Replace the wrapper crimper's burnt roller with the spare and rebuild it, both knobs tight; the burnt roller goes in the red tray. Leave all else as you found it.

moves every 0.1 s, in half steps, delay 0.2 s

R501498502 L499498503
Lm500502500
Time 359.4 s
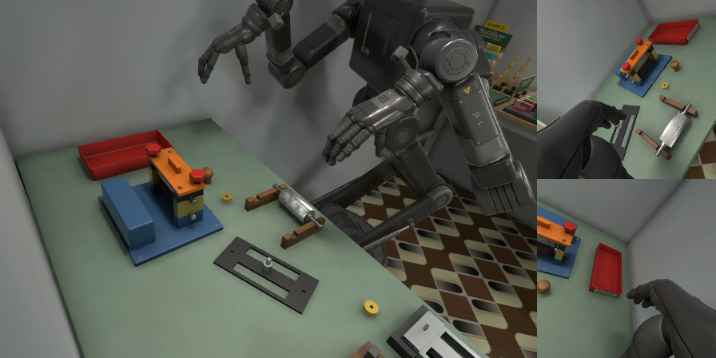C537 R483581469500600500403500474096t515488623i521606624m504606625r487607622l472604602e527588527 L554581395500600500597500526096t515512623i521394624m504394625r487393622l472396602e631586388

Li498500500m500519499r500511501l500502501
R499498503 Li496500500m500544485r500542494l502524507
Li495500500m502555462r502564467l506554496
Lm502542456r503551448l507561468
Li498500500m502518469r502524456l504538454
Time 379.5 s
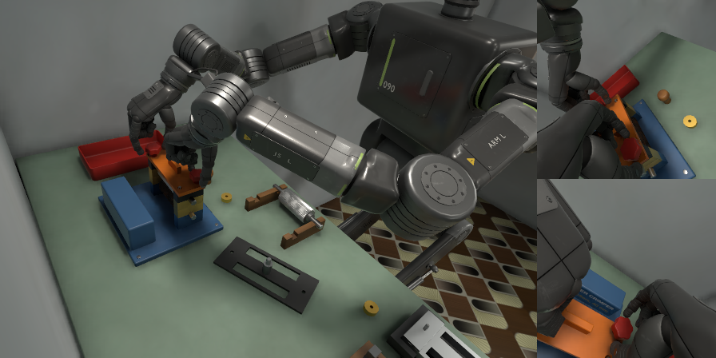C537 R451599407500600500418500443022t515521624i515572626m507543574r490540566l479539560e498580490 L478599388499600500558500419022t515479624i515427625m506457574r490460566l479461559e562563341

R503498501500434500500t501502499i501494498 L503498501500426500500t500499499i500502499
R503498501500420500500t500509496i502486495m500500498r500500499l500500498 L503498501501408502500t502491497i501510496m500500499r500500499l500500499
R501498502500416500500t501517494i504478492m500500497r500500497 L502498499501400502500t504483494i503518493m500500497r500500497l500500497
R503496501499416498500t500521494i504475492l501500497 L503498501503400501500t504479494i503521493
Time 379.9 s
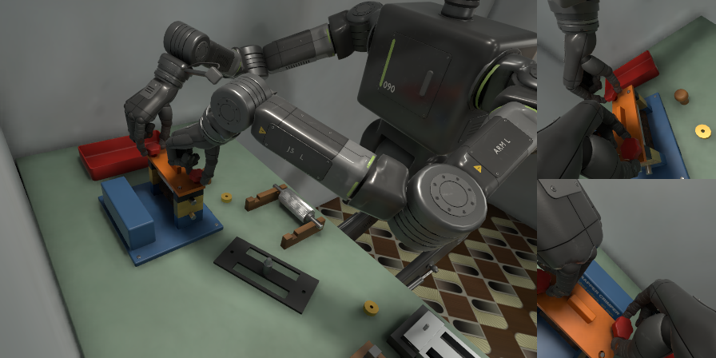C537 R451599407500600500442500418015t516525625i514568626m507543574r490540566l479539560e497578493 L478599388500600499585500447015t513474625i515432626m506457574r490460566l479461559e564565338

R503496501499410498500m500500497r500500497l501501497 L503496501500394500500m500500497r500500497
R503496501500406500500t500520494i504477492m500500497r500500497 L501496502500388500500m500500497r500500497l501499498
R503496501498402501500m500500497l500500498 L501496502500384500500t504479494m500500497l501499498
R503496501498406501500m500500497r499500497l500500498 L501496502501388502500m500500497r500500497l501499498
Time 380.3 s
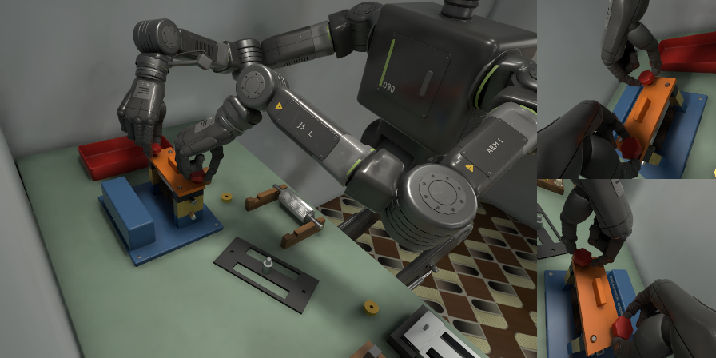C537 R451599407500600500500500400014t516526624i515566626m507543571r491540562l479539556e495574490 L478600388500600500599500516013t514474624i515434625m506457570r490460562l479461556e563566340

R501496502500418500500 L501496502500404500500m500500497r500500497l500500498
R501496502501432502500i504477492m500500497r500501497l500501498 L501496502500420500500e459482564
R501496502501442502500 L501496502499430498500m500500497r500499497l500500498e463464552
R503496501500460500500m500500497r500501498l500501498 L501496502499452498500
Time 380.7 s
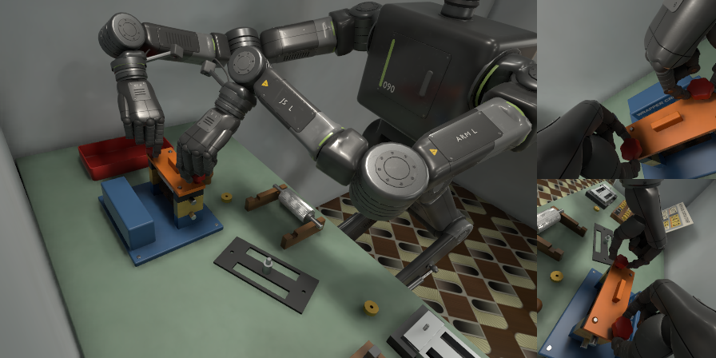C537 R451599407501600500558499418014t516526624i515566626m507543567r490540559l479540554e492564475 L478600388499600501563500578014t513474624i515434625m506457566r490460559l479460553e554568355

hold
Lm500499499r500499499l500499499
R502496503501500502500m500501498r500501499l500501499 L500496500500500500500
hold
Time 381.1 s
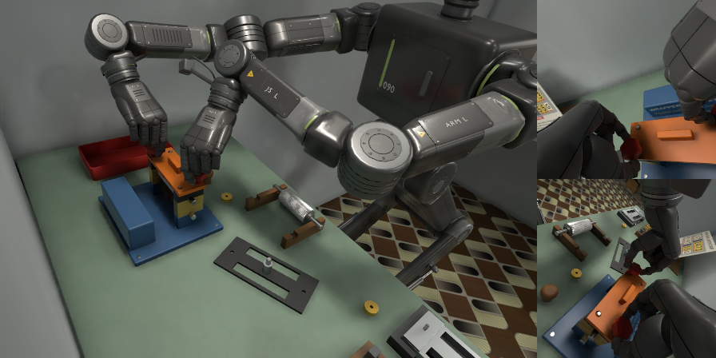C537 R451599407501600499575499434014t516526624i515566626m507544564r490541557l478541552e494554462 L478600388499600500539500592014t513474624i515434625m506457564r490459557l479460552e549564362

Lt506478493m500499499r499498499l500499500
R501496502500504500500t499512497i502485496 L498496501500504500500t504487497i502512497r500499500e498486497
R501496502500512500500t500502500i500497500m500500501 L498496501500512500500t500498500i500502500m500501500r500501500l500501500e500478486
R501496502500528500500t500499500i500501500 L500496500500528500500t500501500i500499500m500501501l500501500e506476469
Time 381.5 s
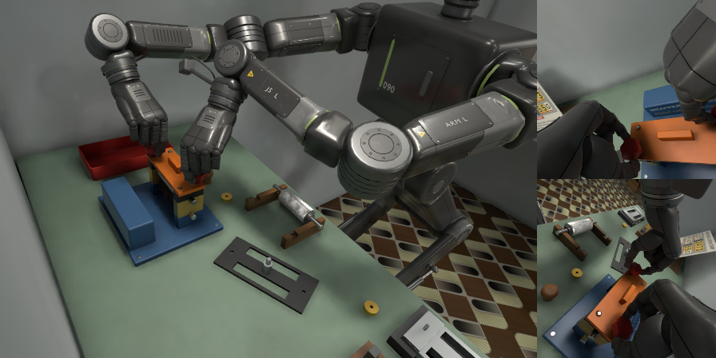C537 R451599407500600500575500434014t516526624i515567626m507545563r490542556l478542551e494554462 L478600388499600500539500592014t513474624i515434625m506455563r490457556l478458551e549564362

R501498502501552502500t500499500i500501500 L500496500500552500500t500501500i500499500r500501500
R503498501500570500500t500498500i500501500 L501498502499570498500t500501500i500498500
R504498502500586500500t500497500i500501500 L503498501499584498500t500502500i500498500
R503498501498602501500t500495500i500505499m500499503r500498502l500499501e511556597 L504498499502600499500t499503500i500496500e549496423
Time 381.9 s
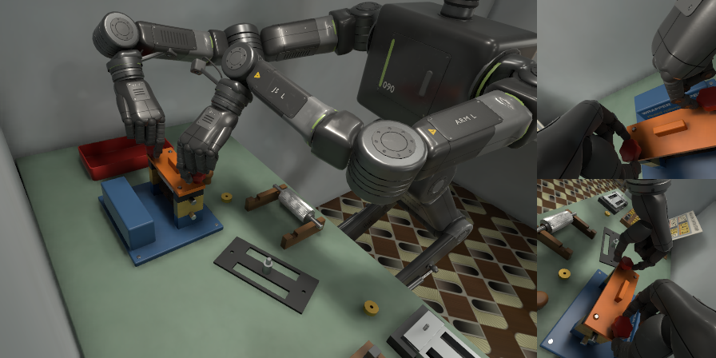C537 R451599407500600501556501417017t515525624i515570626m507545563r490542556l478542551e492560471 L477599388499600500561501579018t514477625i515432625m506456563r490459556l478459551e551560356

R504498499498610501500t500497500m500500506r500499504l501498505 L505498497502610499500i500498500
R506498498497610499500r500499508l500499504e516542559 L505498497500614500500t500502500i500498500m500500503r500500503l501501502
R506498498497608499500i500500499m499500506l501499506 L503498498500610500500t501501500i500499500m500500506r500501504l501501505
R503496498500602500500i500499500m499499505 L502496499503602501500m500501507r499499505
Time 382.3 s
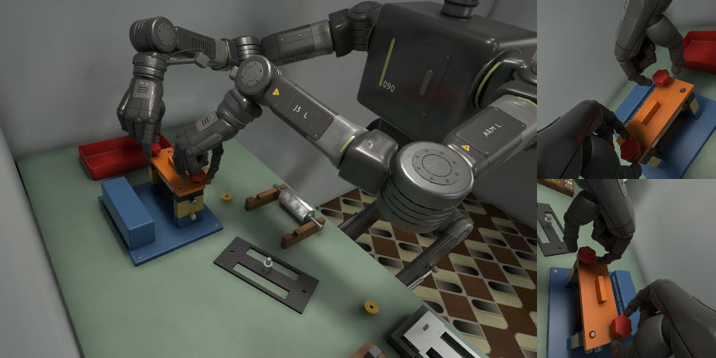C537 R451599407500600501488501401023t515521624i515574625m507544568r490541559l478540554e494572489 L478599388500600499598500521022t513480625i515429625m506456564r490459556l478459551e560559342

R502496499500596500500r500500502l501499503 L500494500503596501500t501500500i500499500m500500506r500501505
R502498499500594500500m500500502r500500502 L502496499501594502500t501500500m500500502r500501504l500500502
R502498499500592500500i500499500l500500501 L502496499501592502500m500500502r500501503l500500502
R503498498500580500500l500500501 L500498500503580501500m500500502r500500502
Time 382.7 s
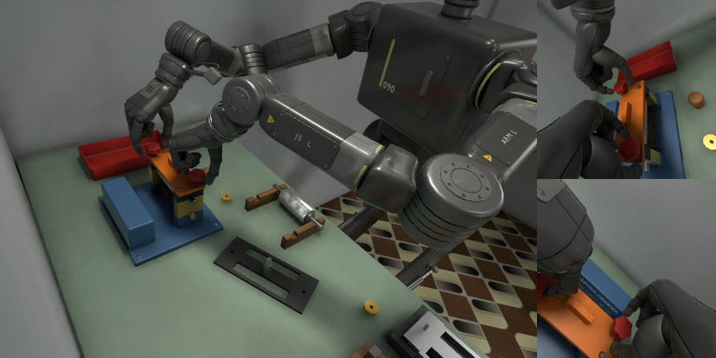C537 R451599407500600500427500432023t515520624i515574625m506543573r490540565l479539558e497577493 L478599388500600499588500452023t514480625i515427625m506457571r490460563l479460556e565559335

R504498499500546500500m500500501 L501498502503548501500r500500502l500500502
Lm500499502
hold
Lm500500501
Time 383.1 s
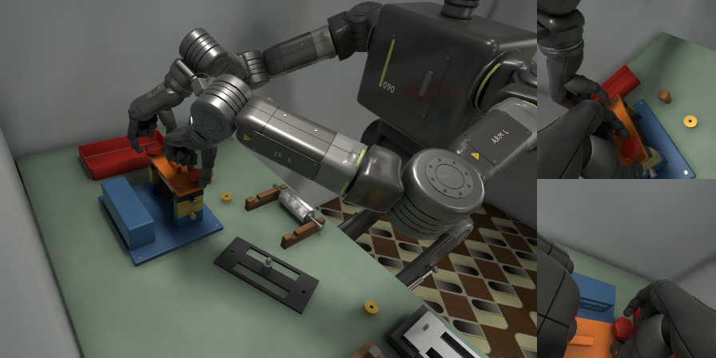C537 R451599407500600499404500471023t515520624i515574625m506543574r490540566l479539559e498580485 L478599388499600501558501418023t515480625i515427625m506457573r490460566l478460558e562560340

Rt500502500i500498500 Lt500498500i500502500
R502498499500492500500t500507500i500493500 L502498499500490500500t500492500i500507500
R502498499500480500500t500512500i501488500 L502498499500478500500t501487500i501512500
R501498502500454500500t500511500i501488500 L503498501500454500500t500488500i501512500
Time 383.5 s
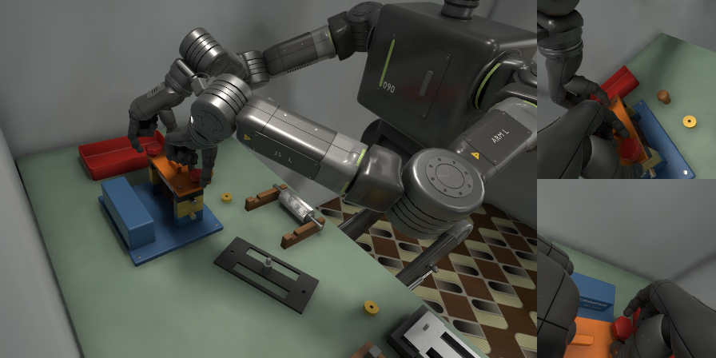C537 R451599407500600499405500470022t515521624i515573625m506543574r490540566l479539559e498579485 L478599388499600500558501419022t515479625i515428625m506457574r490460566l478460559e562560340

R501498502500428500500t500502499i500498499 L503498501500428500500t501495498i501505498e519506482
R501498502500412500500t500510496i501490496m500500498r500500498l500500498 L503498501500412500500t503488496i502513496m500500497r500500498l501500498
R501500502500406500500t500518494i502482494m500500497r500500497 L502500499500406500500t504480493i503520492r500500497
R501498502498406501500t500520493i503480493l501500497 L501498502500406500500i503521493m500500497l501499497
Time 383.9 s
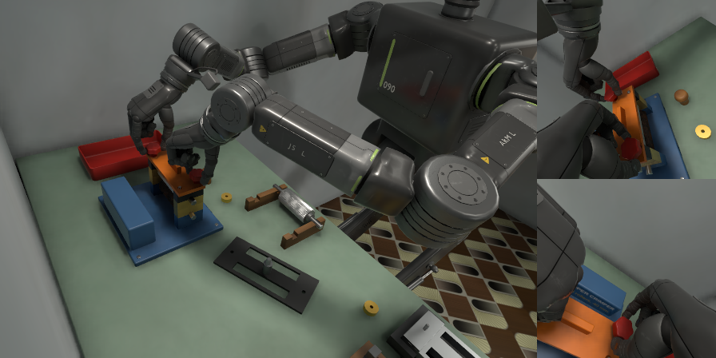C537 R451599407500600500422500437015t516526625i515568626m506543574r490540566l479539559e497579490 L478599388500600500584500446015t513474625i515432626m506457574r490460566l478460559e564560337

R501496502498400501500t500521494i503479494m500500497r500500497 L501496502500400500500t504478493i503522493m500500497r500500497
R501496502500392500500i504479493m500500497r500500497l501501498 L501496502500392500500m500500497r500500497l500500498
R500496500499390498500m500500497l500500498 L501496502500390500500m500500497r500500497l500500498
R500496500497386499500m500500497r500500497l500500498 L501496502500386500500m500500497r500500497l500500498e446500576
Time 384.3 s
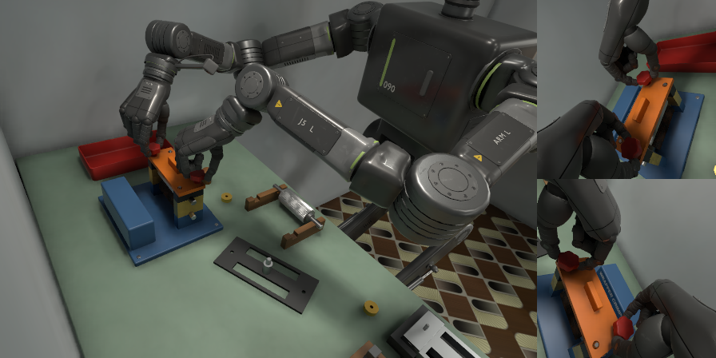C537 R452599407500600501479501402013t517527624i515567625m506543570r491540562l479539556e495575493 L478599388500600500599500511013t514473624i516433625m506457570r490460562l479460556e563561338

R500496500497402499500 L501496502498402501500
R502496499500422500500m500500497r499500497l500501498 L501496502498422501500i502520493m500500497r500499497l500499498
R502496499500436500500 L501496502500436500500e469494558
R502496499500442500500t499520494m500500497r500501498l500501498 L501496502499442498500e472480551
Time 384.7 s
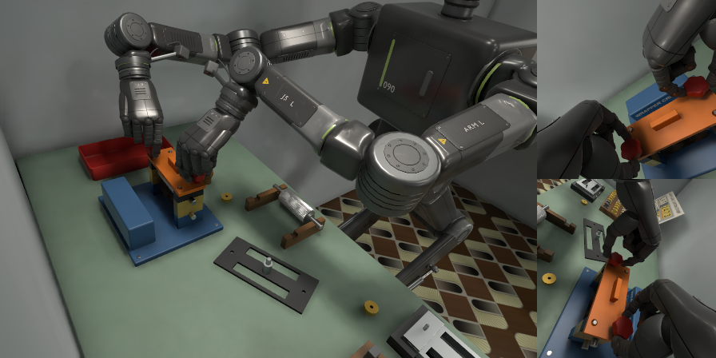C537 R451599407500600500549499413013t517527624i516567625m506543567r491540559l479539554e492565479 L478599388499600500567501574014t513474624i516434625m506457566r490460559l479460554e554562351

R503496501501462502500 L501496502499462498500t507477493m500499498r500499499l500499498
R503496501501484502500
Rm500501499r499501499l500501499
Li503520494m500499499r499499499
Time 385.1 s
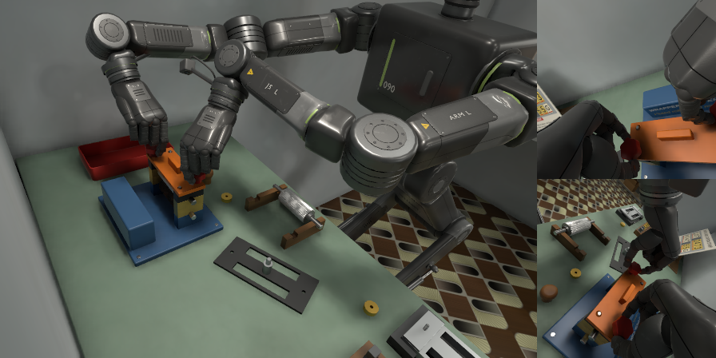C537 R451599407500600500574500433013t517527624i516567625m506543564r490541557l479541552e493554463 L478599388499600500540501592014t513474624i515434625m507456564r490459557l478458551e549560361

hold
R503496501500504500500t499511497i501488497 L500496500500504500500t503487497i502511497r500499500e499486496
R503496501500512500500t500501500i500499500r501500500 L500496500500512500500t500499500i500501500m500501501r501500501e501476484
R502498499500528500500t500499500i500501500m500499500l500499500 L500496500500530500500t500501500i500499500r501501501
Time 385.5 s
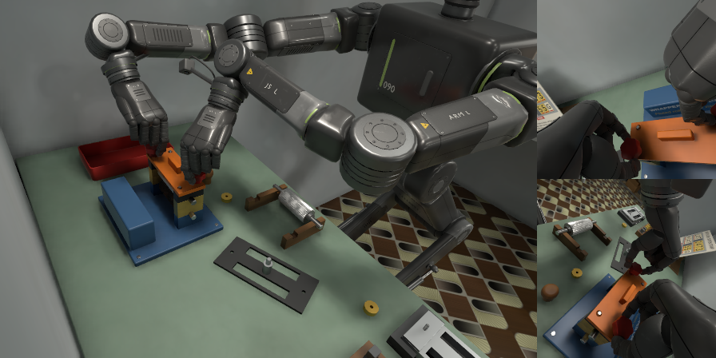C537 R451599407500600500575500433014t517527624i516567625m506544563r490542556l478542551e493554463 L478599388499600500540501592015t514474624i515433625m507455563r490458556l478458551e549560361

R502498499500552500500t500498500i500501500 L500498500502554499500t500501500i500499500e519484450
R503498501500570500500t500498500i500501500 L502498499501570497500t500502500i500498500
R504498502500586500500t500498500i500502500 L503498498499584498500t500502500i500498500
R506498501500600500500t500497500i500503500 L504498499500600500500t500504500i500496500m500500503r499501502l500501501
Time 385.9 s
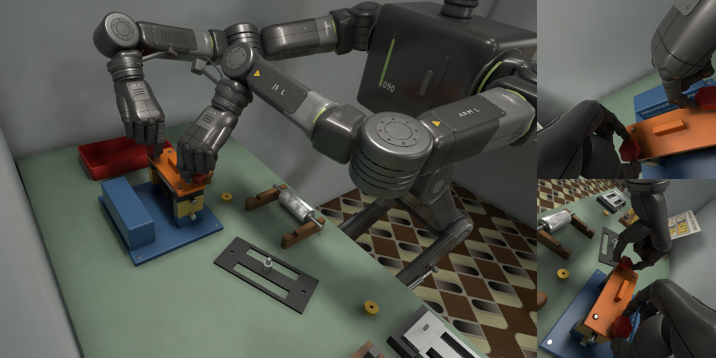C537 R451599407500600500555500416017t516525624i516570626m506544563r491542557l478541551e492560471 L477599388499600500563500578018t514477625i515432625m507456563r491459557l478458551e551556355

R504496499500610500500 L506498498500612500500m500500506r499501504l501502505
R506496498500612500500 L506498498500612500500t501502500m500500506r500501504l500502504
R503496498497606499500t500498500m500500505r499500503l501500501 L503498498500608500500t501500500m500500506r500500506l501502506
R503498498497598499500t499499500i499500500m500500507r499499504l501499505 L502496499503600501500i500499500m500500505l500501504
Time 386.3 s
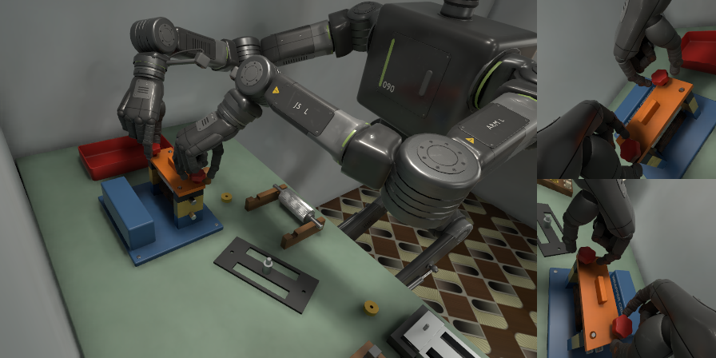C537 R451599407500600501487501401021t516522624i516573626m506543563r491542557l478541551e494572490 L478599388500600499598500519023t514480625i515428626m507456568r490460560l479460553e559556341

R502498499500594500500t499499500m500500508r500499508 L499496498503594501500m500501503l500501504
R502498499500592500500m500500506r500499506l500499503 L500498500501592502500t500499500m500500502r500500502l500500502
R502498499500590500500m500500504r500500504l500500502 L502496499501590502500
R504498499500576500500r500500502l500500502 L503496501503576501500
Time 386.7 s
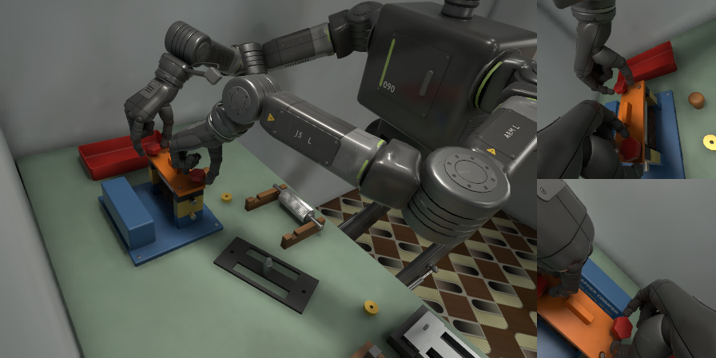C537 R451599407500600500427500432022t515521624i515573626m506543571r490540563l479540556e496577494 L478599388500600499588500452023t515480625i515427626m507457573r490460565l478461559e565556335

R504496499502544499500 L501496502503544501500
R503498501502516499500l500500502 L503498501500516500500
hold
L503498501
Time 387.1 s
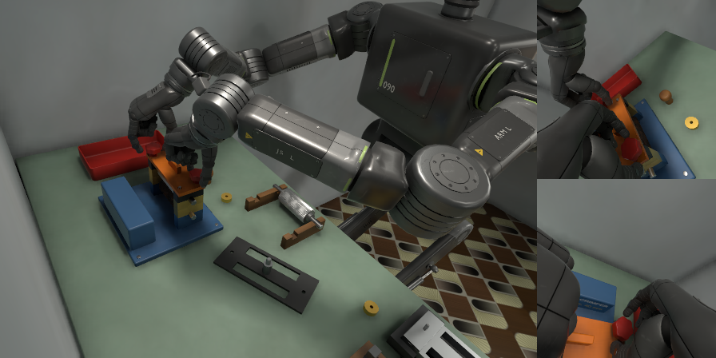C537 R451599407500600499405500468022t515521624i515573626m506543574r490540566l478540558e497579486 L478599388499600501560501420023t515479625i515427626m507456574r490460566l479461559e562558339

Rt500501500i500497500l501500501 Lt500497500i500502500
R502498499501490502500t500507500i500492500 L502498499500490500500t500492500i500508500
R502498499500478500500t499512500i500487500 L502498499500478500500t500487500i501513500
R503498501500454500500i500488500 L502498499500454500500t500488500i501513500
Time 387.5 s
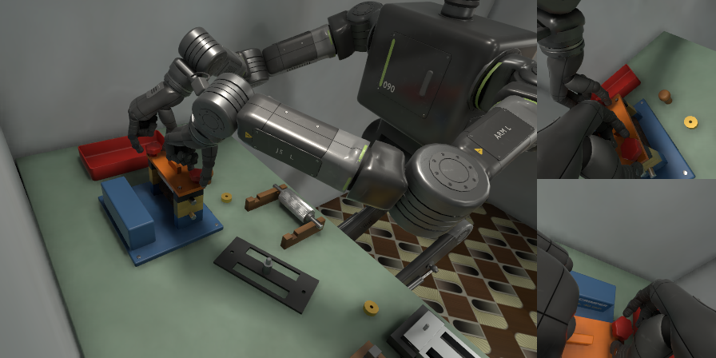C537 R451599407500600500405500468021t515521624i515572626m506543574r490540566l479539559e497578486 L478599388499600500560500420021t515478625i515427626m507456574r490460566l479461559e562558339

R504498502500430500500t500502499i500496498 L503498501500432500500t501494498i501506498r500500499
R501500502500416500500t500510497i502488496m500500499r500500498l500500499 L503500501500416500500t502486495i502513495m500500497r500500497l500500498
R501500502500412500500t501517494i504479492m500500497r500500497l500500497 L503500501501412502500t503479492i503521492l501500497
R501496502500408500500t501520494i504477492 L503498501501408502500i503520493m500500497r500500497
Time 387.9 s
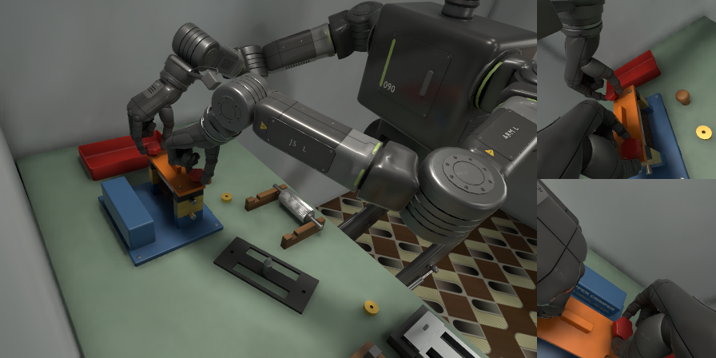C537 R451599407500600500423500436015t516525625i514568626m506543574r490540566l479540559e497578491 L478599388500600500585500447015t514474625i515432626m507456574r490460565l479461559e564557336

R501496502500404500500t501521493i504476492m500500497r500500497l501500497 L501496502500404500500t504477493i503522493m500500497r500500497l501499497
R501496502499396498500m500500497r500500497 L500496500500396500500m500500497r500500497
R501496502497392499500m500500497l500500498 L500496500500390500500m500500497r500500497l500500498
R501496502497388499500t500520494m500500497r500500497l500500498 L500496500501388502500m500500497r500500497l500500498
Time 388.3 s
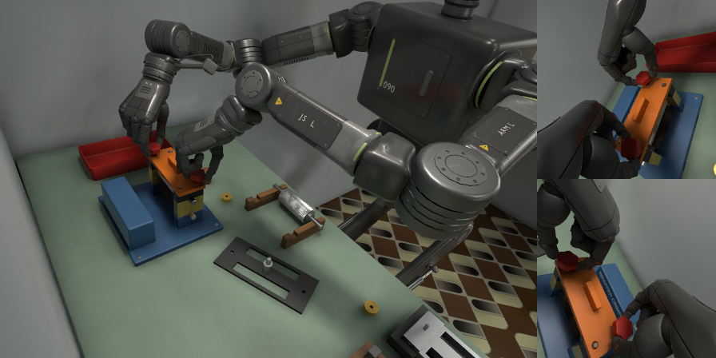C537 R451599407500600501479501402014t516527624i515567626m507543570r490540562l479540556e495574493 L478599388500600500599500510014t514473624i515433625m507456569r490460561l479460555e563556337

R503496501498400501500 L500496500500400500500
R503496501500424500500m500500497r500501497l500501498 L500496500500424500500i503520493m500500497r500499498l500499498
R503496501500440500500 L501496502499440498500e470496555
R502496499502448499500 L500496500500448500500
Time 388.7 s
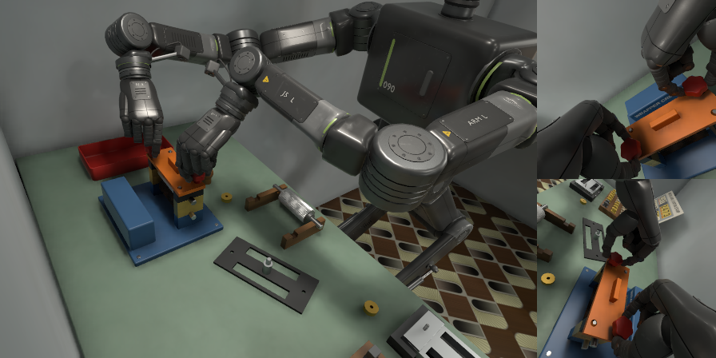C537 R451599407500600499549500413013t516527624i516567626m507543567r491540559l479540554e492565479 L478599388499600501568500573014t514474625i515434625m507456566r491460558l479460553e554558350

R502496499501456502500m500501498r499501499l500501498 L500496500500454500500t505476493m500499498r499499499l500499499e478488542
R503496501501472502500 L500496500500472500500
hold
Rm500501499r500501499 L500496500500498500500t506476493r500499499
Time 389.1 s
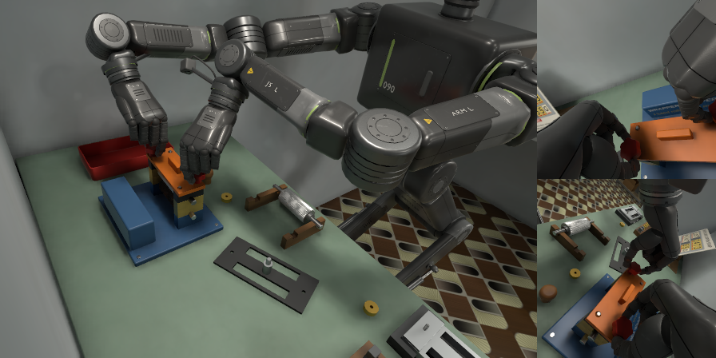C537 R451599407500600499575499434014t516527624i516567626m507544564r490541557l478541552e493554464 L478599388499600500539500592014t513474624i515434625m507456563r490459557l478459552e549557359

hold
Rt500518495i503479493 Lt506479494i503518495
R503496501500506500500t500508498i501490498 L500496500500506500500t503490498i501508498e501488494
R503496501500516500500t500499500i500501500m500499500r500499500 L500496500500516500500t499500500i500499500r500501500e503476483
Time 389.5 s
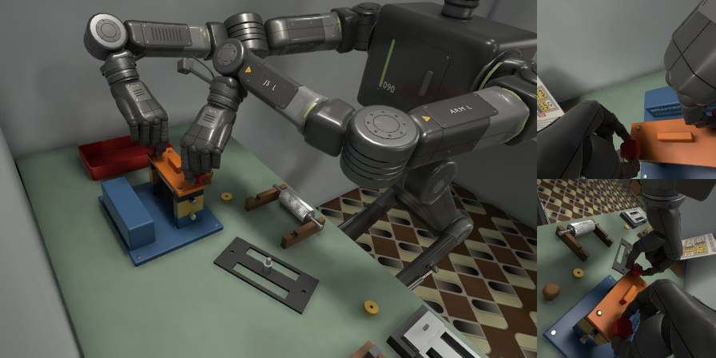C537 R451599407500600500577499436014t516527624i516567626m507545563r490542556l478541551e494552461 L478599388499600500537501593014t513474625i515434625m507455563r490458556l478459551e548557361

R501498502501536502500t500499500 L500496500501536497500t500501500
R501498502501558502500t500499500i500502500 L500498500501558497500t500501500i500498500
R503498501500570500500t500498500i500501500 L503498498500570500500t500501500i500498500e530490438
R504496499499584498500t500496500i500502500 L506498498500582500500t499503500i500496500
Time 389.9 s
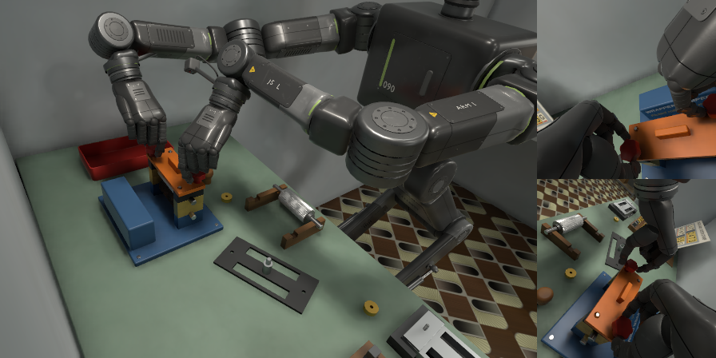C537 R451599407500600500564500424017t516525624i516570626m507544563r490541556l478541551e493557467 L477599388499600500553501585018t513476625i515432625m507455563r490459556l478459551e549553357

R504498499500596500500t500496500i500504499m500499505r500500503l501498502e509550594 L504498499502596499500t500504499i500496500m500501505r500501502l500500503
R504498499498606501500m500500506r500499504l500498505 L504498499502608499500t501503499m500501506r500501506l500501503
R504498499498610501500i500501499m500500506r500499507l500499504e520546557 L503498498500612500500t502501500m499500507r500501505l501503504
R504496499497606499500i499500500m500500506l500499503 L503496498500608500500m499500506l501502504
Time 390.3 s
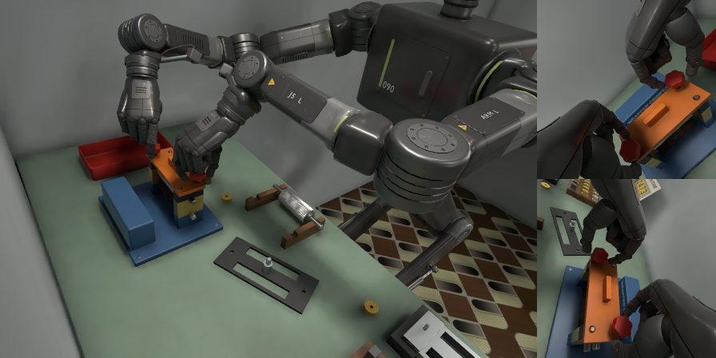C537 R451599407500600501508501400022t515522624i516573626m507543565r490541558l479540552e493569486 L478599388500600500592500540023t513480624i515428625m507456565r490460558l478459553e556552344

R503496498497598499500m500500505r500500504l500501503 L502496499501598502500t501499500m500500505r500499504l500500503
R503498498500592500500m500500504r500500502 L502498499503592501500m500500502l500500503
R503498498500590500500r500500502l500500503 L500498500503590501500m500500502r500499503
R502498499500590500500i500499500 L500496500503590501500r500500502
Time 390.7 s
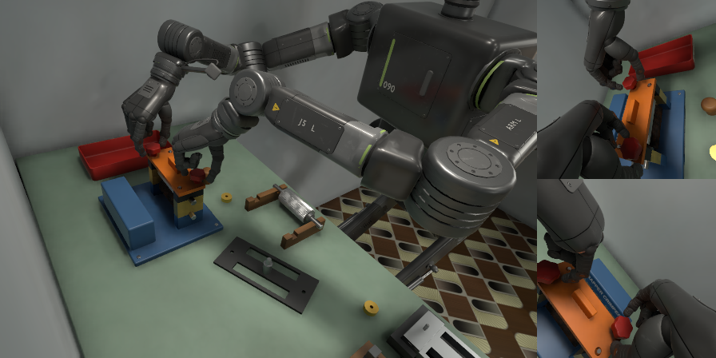C537 R451599407500600500440500420023t515521624i515574625m507543573r490540564l478540557e496576494 L478599388500600499595500469023t515480624i515427625m506456573r490460563l479460557e564552335

R503498501500580500500 L501496502501580502500l500500501
R503498501502548499500 L503496501501548502500
Rl501500501 L503498501
hold
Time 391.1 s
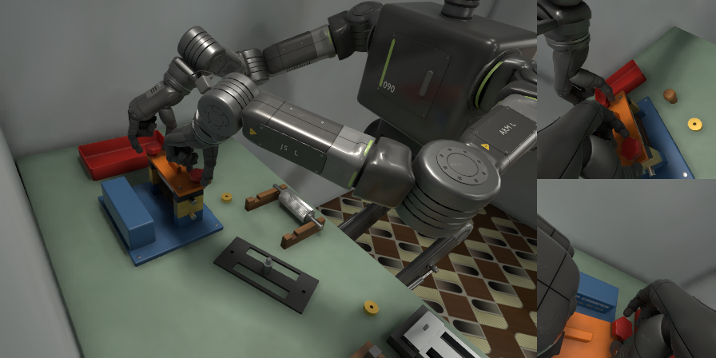C537 R451599407500600499406499465023t515521624i515573625m507544574r490540566l478539559e497579488 L478599388499600500563500422023t515479624i515427625m506457574r490460566l479461559e563555337

hold
R503498498500488500500i500499500 L503498501500488500500t500499500i500502500
R503498498500474500500t499506500i500493500 L502498499500474500500t500494500i500507500
R503498501500448500500t500511500i501488500 L502498499500450500500t500488500i501512500
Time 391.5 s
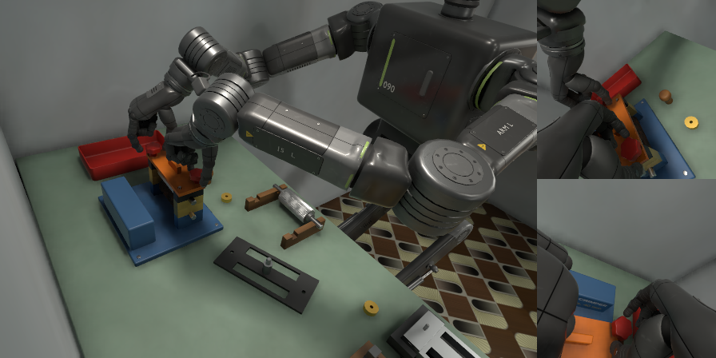C537 R451599407500600500405500467022t515521624i515573625m507544574r490540566l479539560e497579486 L478599388499600500561501421023t515479624i515427625m506457574r490460566l478461559e562556338

R501498502500426500500t500511500i501488500 L503498501500426500500t500489500i501513500e516492481
R501496502500414500500t500501500i500497499 L503498501500414500500t501499500i501504499
R501498502500410500500t500508497i502489496m500500499r500500499l500500498 L503498501500410500500t502491497i501512496m500500499r500500498l501500499
R501498502500408500500t500516494i503481493m500500497r500500497 L502498499500408500500t504483494i503519493m500500497r500500497l501500497
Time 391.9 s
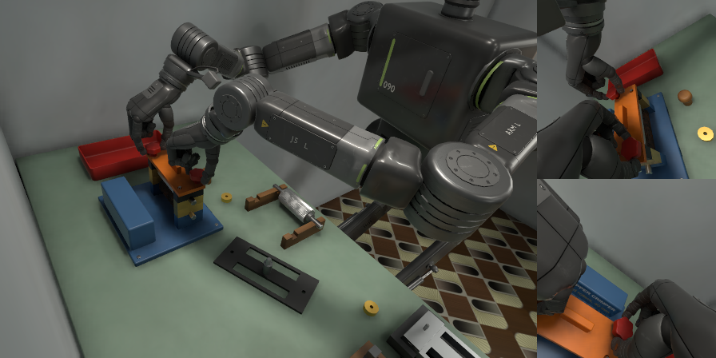C537 R451599407500600500425500433015t516526625i515568627m507544574r490540566l479539560e497578491 L478599388499600500587500450015t513474625i515432627m506456574r490460566l478461559e565554335

R501498502497402499500t500520494i503478493l500500497 L503498501501400502500t504479493i503522492
R501496502497396499500t500520494m500500497r500500497 L503496501501394502500t503478493i503522492m500500497r500500497l501500497
R501496502498390501500m500500497r500500497l501501498 L501496502500390500500i503522493m500500497r500500497l500500498
R501496502500388500500m500500497r500500497l501501498 L501496502500388500500t503478494m500500497l500500498e442500579
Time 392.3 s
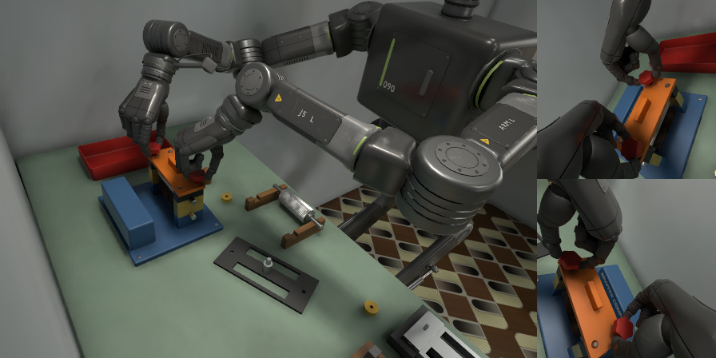C537 R451599407500600500483500402014t516526624i515567625m507544571r490540563l479539557e495574492 L478599388499600500599501515014t514474624i516434625m506456571r490460563l479461557e563553337

R501496502500406500500m500500497r500500497l501501498 L501496502500406500500m500500497r500500497l500500498
R500496500500428500500i504478493m500500497r500500497l500500498 L501496502500428500500
R500496500500444500500 L501496502499446498500t506478494m500500497r500500497l500499498
R500496500500448500500t499519495m500500497r500501498l500500498 L501496502499450498500e476496550
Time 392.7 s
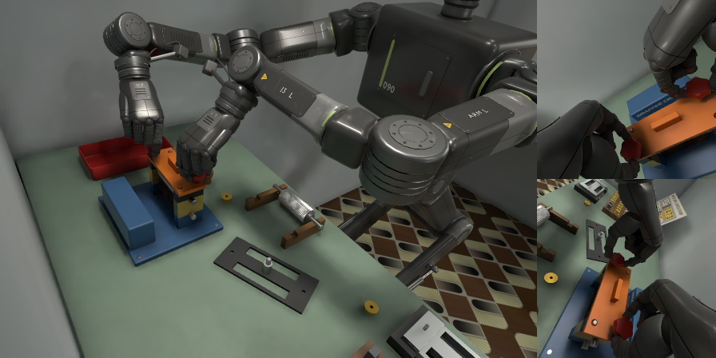C537 R451599407500600500550500414014t517527624i515567625m507544568r490540560l479540555e492565478 L478599388499600500566501575014t512475624i516435626m506456568r491460560l479461554e553554350

R503496501500456500500 L501496502500456500500t507477493i502520493m500500497r499499498l500499498e480488541
R503496501501472502500 L501496502500472500500
Rt498519494m500501498r499501499l500501499
Lm500499499r500499499l500499499
